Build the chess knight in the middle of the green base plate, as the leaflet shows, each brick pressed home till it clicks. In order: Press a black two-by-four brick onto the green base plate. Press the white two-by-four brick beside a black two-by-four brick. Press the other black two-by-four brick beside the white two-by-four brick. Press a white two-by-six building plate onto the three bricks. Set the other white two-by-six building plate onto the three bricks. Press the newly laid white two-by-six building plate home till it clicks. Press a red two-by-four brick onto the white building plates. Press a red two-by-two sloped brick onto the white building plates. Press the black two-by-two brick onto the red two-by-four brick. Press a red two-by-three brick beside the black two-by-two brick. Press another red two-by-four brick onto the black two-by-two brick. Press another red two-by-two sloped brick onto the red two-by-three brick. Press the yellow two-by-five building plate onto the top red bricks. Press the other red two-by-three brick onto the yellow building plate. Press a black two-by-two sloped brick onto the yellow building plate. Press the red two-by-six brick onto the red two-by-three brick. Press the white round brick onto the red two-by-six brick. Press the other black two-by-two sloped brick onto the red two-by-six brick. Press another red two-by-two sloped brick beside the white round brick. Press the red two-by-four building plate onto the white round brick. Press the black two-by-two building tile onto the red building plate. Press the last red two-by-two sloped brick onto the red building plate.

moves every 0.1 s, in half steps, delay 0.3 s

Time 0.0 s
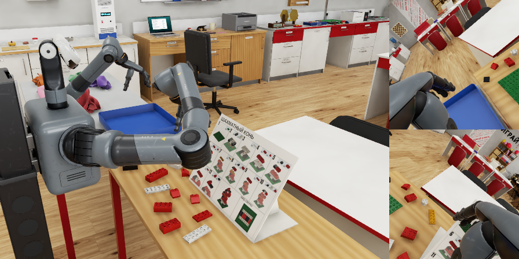C523 R496630555499600499584501554096t517487622i529606624m506607625r482607621e499605459 L431619649501600501416501445096t517513622i529394623m506393625r482393621e346634630

hold
R500498500 L500498500
R500490500e500490500 L500490500e500492500
R500480500e500480500 L500482500e500482500
R500472500e500472500 L500474500e498472500
R500466498e500466500 L498466498e500466500
R500458498e500460500 L500456500e502458500
R500452500e500456502 L500450500e502452502
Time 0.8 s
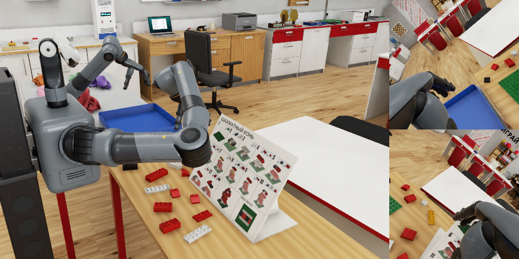C523 R496627556499600499584501554096t517487622i529606624m506607625r482607621e499601459 L431616649501600501416501445096t517513622i529394623m506393625r482393621e346631630

R498452500e500456502 L500452500e502454502
R498454500e500458502 L498456500e502458500
R500458500e500458500 L500458500e500460500
R500460500e500460500 L500458500e500458500
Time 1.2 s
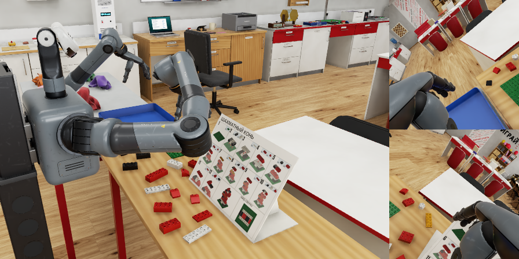C523 R496618555499600499584501554096t517487622i529606624m506607625r482607621e499592459 L431606649501600501416501445096t517513622i529394623m506393625r482393621e346621631

R500460500e500460500 L500458500e500458500
R500458500e500458500 L500458500e500458500
R500458500e500458500 L500460500e500460500
R500460500e500460500 L500462500e500462500
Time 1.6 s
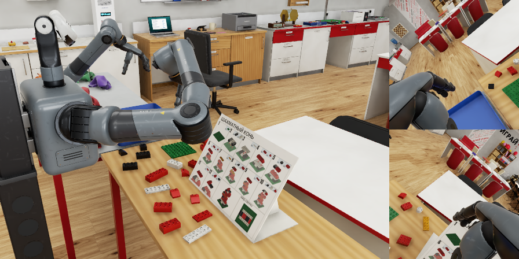C523 R496609555499600499584501554096t517487622i529606624m506607625r482607621e499583460 L431597649501600501416501445096t517513622i529394623m506393625r482393621e346612631

R500462500e500462500 L500462500e500462500
R500462500e500462500 L500460500e500462500
R500462500e500462500 L500462498e500462500
R500462500e500462500 L500462498e500462500
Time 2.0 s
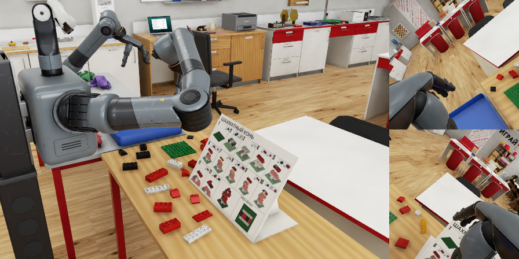C523 R496600555499600499584501554096t517487622i529606623m506607625r482607621e499574460 L431588649501600501416501445096t517513622i529394623m506393625r482393621e346603631

R500462498e500462498 L500462500e500462500
R500460498e500460500 L498458500e500460500
R500460500e500460500 L498460500e500460500
R500462500e500462500 L500464500e500462500
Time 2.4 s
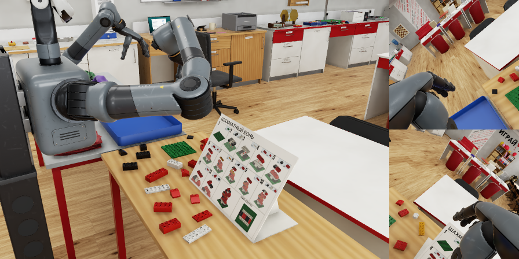C523 R496591555499600499584501554096t517487622i529606624m506607625r482607621e499566459 L431580649501600501416501445096t517513622i529394623m506393625r482393621e346595631

R500464500e500464500 L500466500e500464500
R500466500e500466500 L500464500e500466500
R500464500e500464500 L500462500e500464500
R500462500e500462500 L500462500e500462500
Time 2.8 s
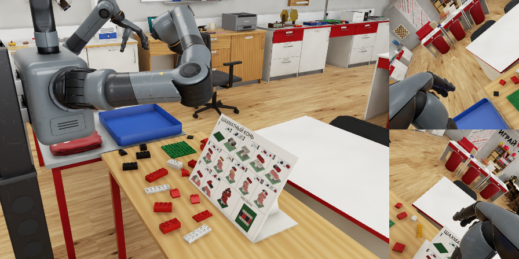C523 R496583555499600499584501554096t517487622i529606624m506607625r482607621e499558459 L431571649501600501416501445096t517513622i529394623m506393625r482393621e346587631

R498462500e500464500 L500464500e500464500
R498466500e500466500 L500466500e500466500
R500466500e500466500 L500464500e500464500
R500464500e500464500 L500464500e500464500
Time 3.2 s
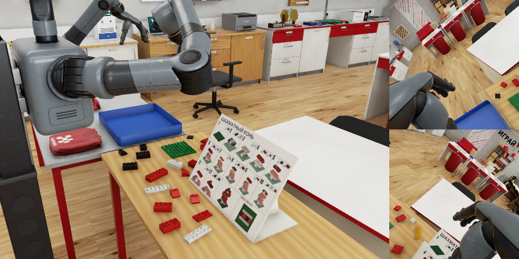C523 R496575555499600499584501554096t517487622i529606624m506607625r482607621e499550459 L431563649501600501416501445096t517513622i529394623m506393625r482393621e346579631

R500464500e500464500 L500464498e500464500
R500466500e500466500 L500466498e500466498
R500472498e501466496 L500472500e497470495
R500482498e501474496 L500482500e494476497
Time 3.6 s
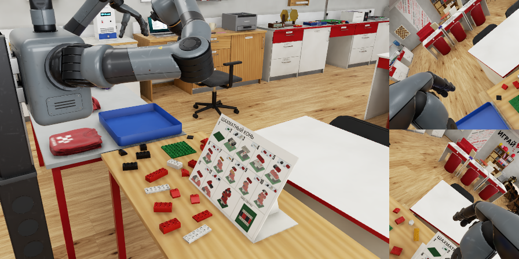C523 R496569555499600499584501554096t517487622i529606624m506607625r482607621e499544460 L431557649501600501416501445096t517513622i529394623m506393625r482393621e346573631

R500490500e500486498 L498492500e496492497
hold
hold
R500500500
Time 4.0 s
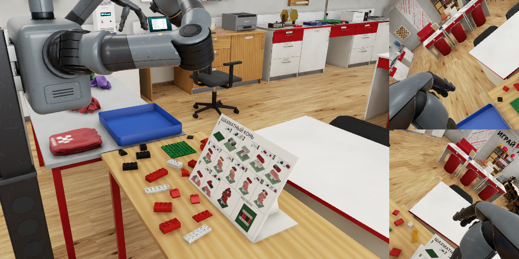C523 R496563555499600499584501554096t517487622i529606623m506607625r482607621e499537459 L431551649501600501416501445096t517513622i529394623m506393625r482393621e346566630

hold
L500498498
B500500498
B500500492
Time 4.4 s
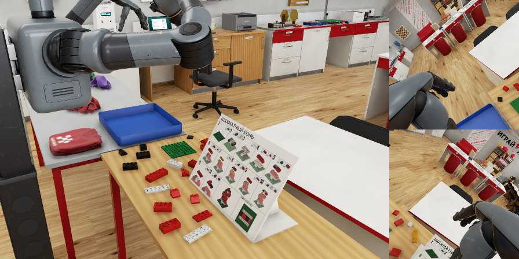C523 R496562555499600499584501554096t517487622i529606623m506607625r482607621e499537459 L431551649501600501416501445096t517513622i529394623m506393625r482393621e346567630

B500500484
B500500475
R503500496 L503498496 B500500467
L505498497 B500500460
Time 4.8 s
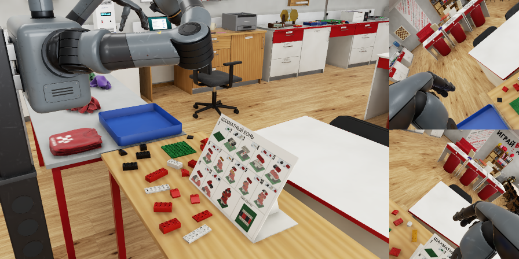C523 R497562553500600499585501552096t517487622i529606623m506607625r482607621e498537457 L434551648501600500415501447096t517513622i529394623m506393625r482393621e348566631

B500500453
B500500447
R500498498 B500500442
B500500437
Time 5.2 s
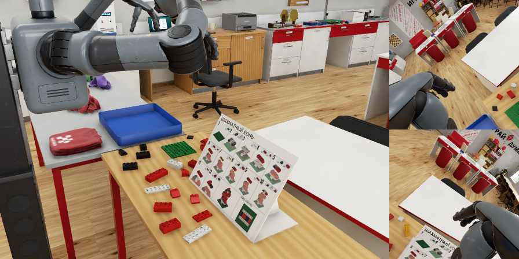C523 R502562539499600499591501542096t517487622i529606623m506607625r482607621e492537443 L450551640501600500410501457096t517513622i529394623m506393625r482393621e363566634

B500500431
B500500426
R498500498 L500498498 B500500422
B500500419
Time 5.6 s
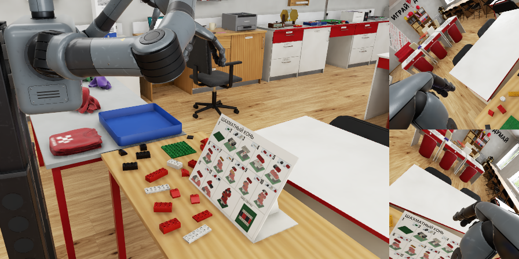C523 R506562516499600500597501525096t517487622i529606623m506607625r482607621e478537423 L474551625501600500403501475096t517513622i529394623m506393625r482393621e387566635

L500500498 B500500417
B500500415
B500500416
L498498500 B500500415
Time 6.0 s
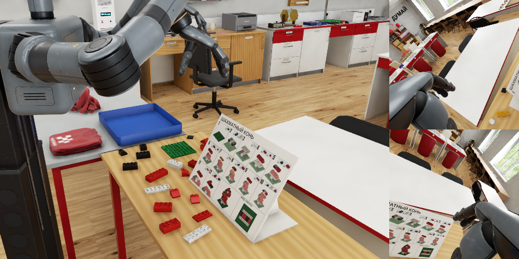C523 R505562489499600500600501504096t517487622i529606623m506607625r482607621e462537407 L497550603501600500400501495096t517513622i529394623m506393625r482393621e410566632

B500500416
B500500418
B500500421
B500500423
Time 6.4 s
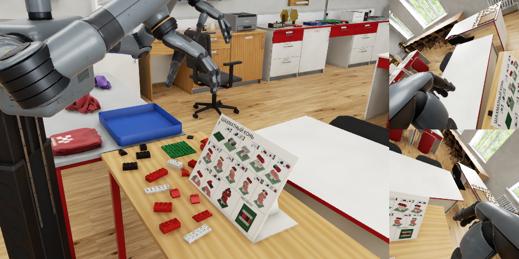C523 R495562455499600500597501476096t517487622i529606623m506607625r482607621e427537387 L519550566501600500403501524096t517513622i529394623m506393625r482393621e447566616

B500500426
B500500432
B500500437
B500500443
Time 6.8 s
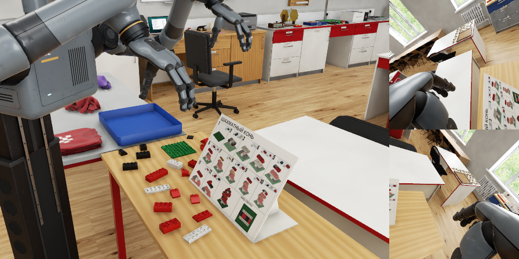C523 R480562429499600500589501454096t517487622i529606623m506607625r482607621e398537379 L529550532501600500411501545096t517513622i529394623m506393625r482393621e471566597

L499500504 B500500449
B500500456
B500500463
R502500502 B500500470
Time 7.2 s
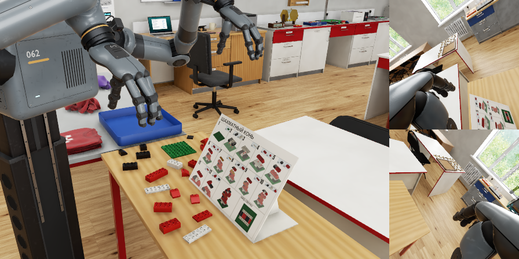C523 R465562413499600500579501439096t517487622i529606623m506607625r482607621e376537378 L531550506501600500420501560096t517513622i529394623m506393625r482393621e485566580

B500500478
B500500486
R502498502 L501500504
B502500502
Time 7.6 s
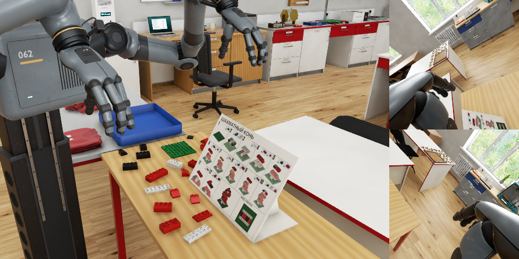C523 R456562405499600501573501432096t517487622i529606623m506607625r482607621e364537379 L531550491501600500426501568096t517513622i529394623m506393625r482393621e492566570

B505500511
B509500522
R504502499 L502502500 B514500532
L504502501 B518501541
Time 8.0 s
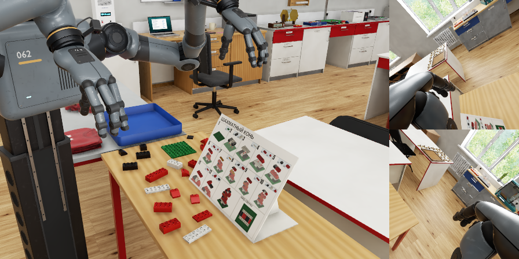C523 R456562405499600500573501432096t517487622i529606623m506607625r482607621e363537379 L531550491501600500427501568096t517513622i529394623m506393625r482393621e492566569

B522501548
R504500503 B525501555
L502500502 B528502560
R502500500 B531502568
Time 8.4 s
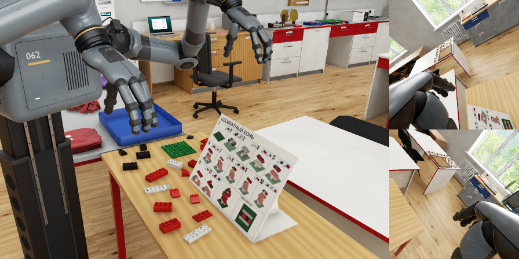C523 R474562410499600500581501441096t517487622i529606623m506607625r482607621e385537372 L537550504501600500419501559096t517513622i529394623m506393625r482393621e490566577

B533502571
L502502502 B535502575
B537503579
B537503581
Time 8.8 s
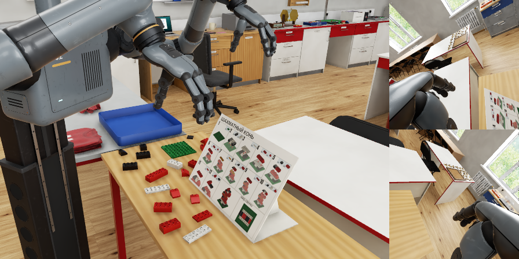C523 R501562422499600500591501458096t517487622i529606623m506607625r482607621e422537368 L545550527501600500409501542096t517513622i529394623m506393625r482393621e484566589

L499500504 B537503581
B537503580
B538503580
R500500502 B536503577
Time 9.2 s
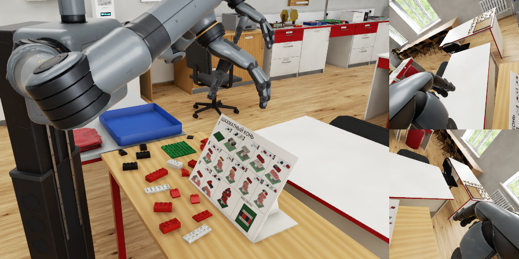C523 R531562444499600500598501481096t517487622i529606623m506607625r482607621e467537373 L548551557501600500402501518096t517513622i529394623m506393625r482393621e474567602

B534503574
B532503569
B530502562
R496498499 B527502556
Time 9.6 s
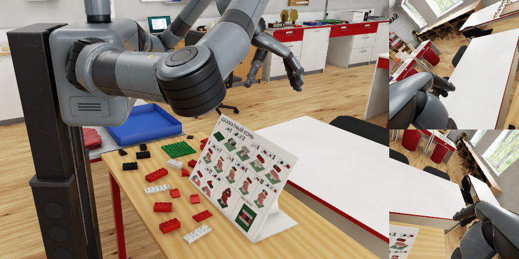C523 R554563473499600500600501505096t517487622i529606623m506607625r482607621e509537388 L544551586501600500400501495096t517513622i529394623m506393625r482393621e461567612

L498498498 B523502549
L499498496 B520501543
R496498497 B516501533
L498498498 B512501524
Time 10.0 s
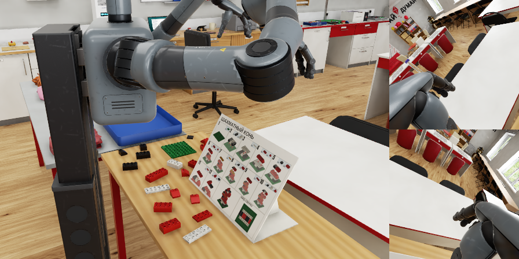C523 R567562497499600499597501522096t517487622i529606623m506607625r482607621e537537405 L537551607501600500403501477096t517513622i529394623m506393625r482393621e450567618

R497498495 B507501517
R499500494 L501498496
hold
hold
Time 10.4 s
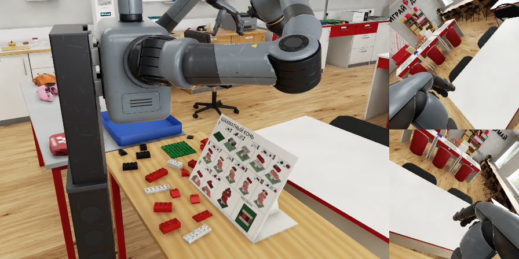C523 R571562508499600499595501530096t517487622i529606623m506607625r482607621e548537414 L533551615501600500405501470096t517513622i529394623m506393625r482393621e446567620

R498498500
hold
hold
hold
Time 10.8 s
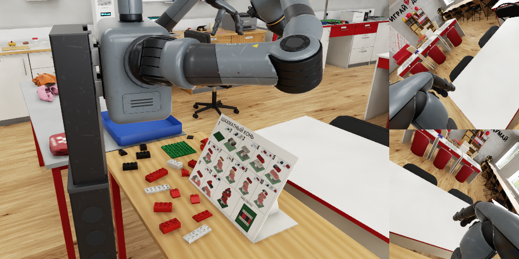C523 R571562507499600500595501530096t517487622i529606623m506607625r482607621e548537414 L532550615501600500405501470096t517513622i529394623m506393625r482393621e446566620

hold
hold
hold
B500500500
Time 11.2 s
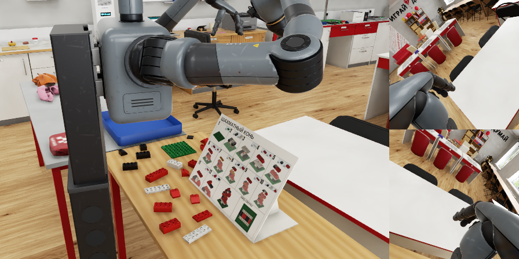C523 R571562508499600499595501530096t517487622i529606623m506607625r482607621e548537414 L532550615501600500405501469096t517513622i529394623m506393625r482393621e445566620

Lr500501500
Lr502518501
Lr504547491
Lr505562462
Lr503544447
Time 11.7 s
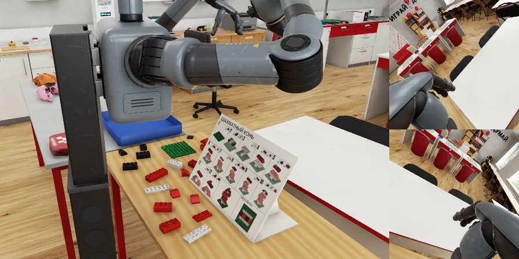C523 R571562508499600500595501530096t517487622i529606623m506607625r482607621e548537414 L532550615501600500405501469096t517513622i529394623m506393625r482394621e445566620

hold
hold
Lr500500495
Lt500498501i500502501m500502500r500500498
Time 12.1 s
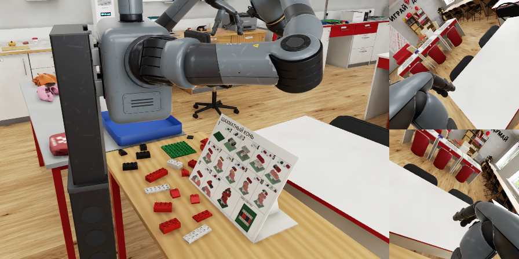C523 R571562508499600500595501530096t517487622i529606623m506607625r482607621e548537414 L532550615501600500405501469096t517513622i529394623m506393625r487460577e445566620

R503490494 L493504509t500493502i499507501m500508500e486498500
R508478489 L483510518t500489502i499511501m500512500e468496499
R518468477 L469524528500502500500t500489501i499512500m500512500e461514492
R529464460 L458538538500506500500t500488500i499511500m500512500e458540483
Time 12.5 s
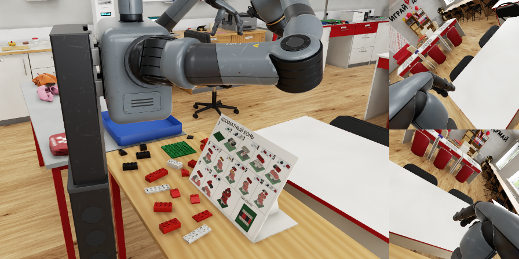C523 R571562508499600499595501530096t517487622i529606623m506607625r482607621e548537414 L532550615501600500405501469096t517512622i529395624m506394625r487460567e444566620

R546462438 L446558546500510500500t500490500i499510500m500511500
R557464420 L436574549500512500500t500495500i500505500m500505500
R565478409 L428588547500514500500t500496500i500504500m500504500
R565492407 L422594544502518502500t500499500i500501500m500501500
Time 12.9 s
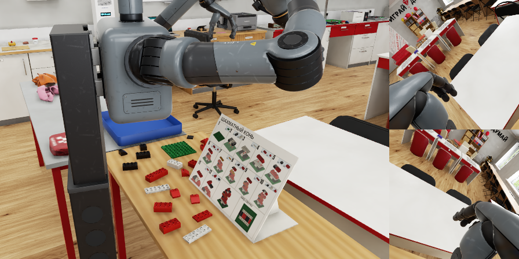C523 R576555501499600500595501530096t517487622i529606623m506607625r482607621e545534408 L525557622501600500404501473070t517497624i527411625m506410625r487460567e435574616

R557508420500500498500 L421598536502522502500t500491500i500504500m500505500r500500498
R546522436 L420602530500524502500t500498500i500501500m500501500r500500499
R531530460 L422606522500526502500t500495500i500503500m500504500
R520526479 L423606514500528502500t500502500i500499500m500499500r500500501
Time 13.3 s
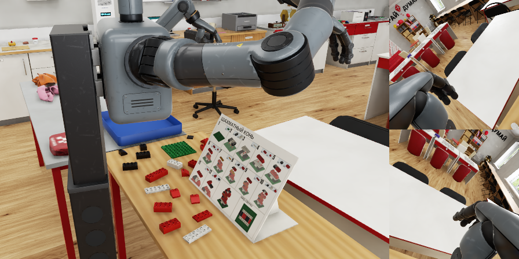C523 R590551482499600500595501530096t517487622i529606623m506607625r482607621e535534396 L509576632501600500401501485061t517492624i527416625m506415625r487460567e421590603

R507516491 L422606504500532500500
R502506498 L422606494500534500500
L423606486500536502500
L427604476500538502500
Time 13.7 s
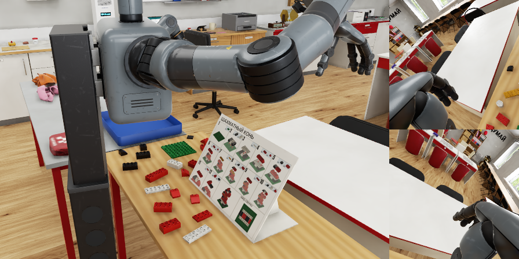C523 R596557474500600500595500530096t517487622i529606623m506607625r482607621e531534392 L493599636501600500400501505055t517489624i527417625m506417625r487460566e409597588

L428606468500542500500
L429604460500544500500
L431600453500548500500
L433598447500550500500
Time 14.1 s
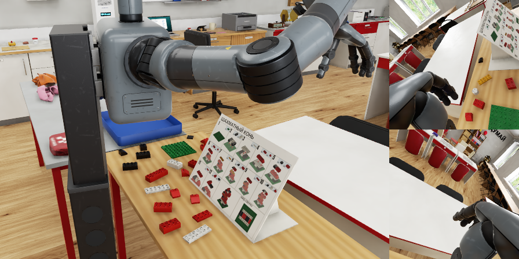C523 R596557474500600500595500530096t517487622i529606623m506607625r482607621e531535392 L478620634500600500404500528057t517490624i527416625m506416625r487460567e403599578

L436598441500552502500
L439594438500554502500
L442590434500554500500
L444588434500554500500
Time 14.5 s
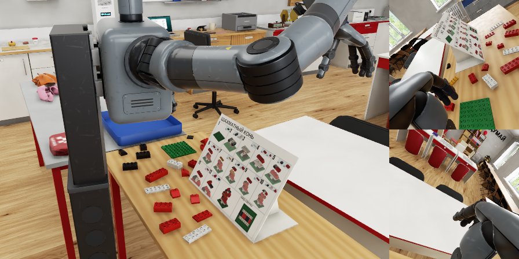C523 R596557474500600500595500530096t517487622i529606623m506607625r482607621e531535392 L461645622501600500423501564057t517490624i527416625m506416625r487460567e395597567

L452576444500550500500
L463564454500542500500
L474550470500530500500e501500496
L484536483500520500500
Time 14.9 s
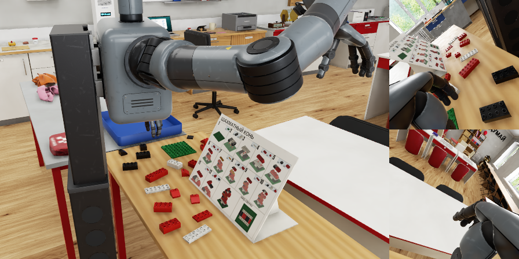C523 R596557474500600500595500530096t517487622i529606623m506607625r482607621e531535392 L449665608500600500454500589057t517490624i527416625m506416625r487460567e391595563

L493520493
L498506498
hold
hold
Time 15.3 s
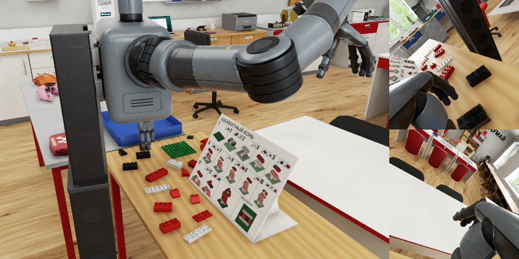C523 R596557474500600500595500530096t517487622i529606623m506607625r482607621e531534392 L444675603500600500473500596057t517490624i527416625m506416625r487460567e391595563

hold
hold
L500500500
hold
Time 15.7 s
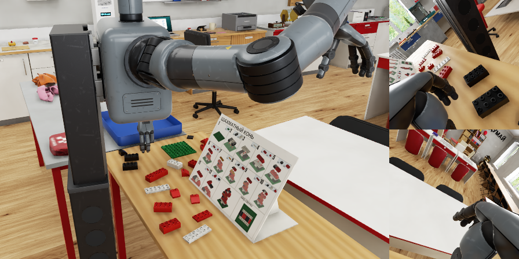C523 R596557474500600500595500530096t517487622i529606623m506607625r482607621e531534392 L444675603500600500473500596057t517490624i527416625m506416625r487460567e391595563

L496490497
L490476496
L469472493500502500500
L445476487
